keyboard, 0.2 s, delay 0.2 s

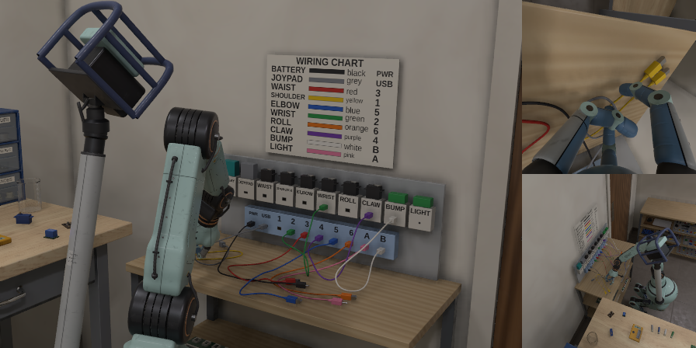R -179 628 1689, -26 88 40, -48 -48 74, 37, tips 0 28 102, 23 13 146, -22 13 146. Base. Camera 652, 0 22 98, 100 -1 0

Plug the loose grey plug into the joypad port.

> d3 r19 s2
